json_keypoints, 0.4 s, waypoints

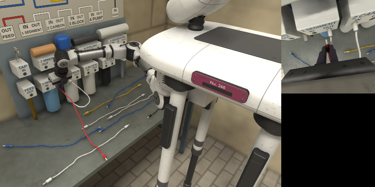R 838 185 225, 44 0 -90, -1 -100 0, 12. Base. Camera -154 637 855, 54 -63 -55, -74 -67 3
{"arm": {"points": [786.2, 184.9, 332.6, 838.6, 200.7, 224.6, 838.2, 168.5, 224.5]}, "base": [0.0, 0.0, 0.000]}

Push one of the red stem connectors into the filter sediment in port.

{"arm": {"points": [801.7, 212.8, 325.6, 854.0, 222.7, 217.6, 853.8, 202.4, 217.5]}, "base": [0.1, 0.0, 0.000]}
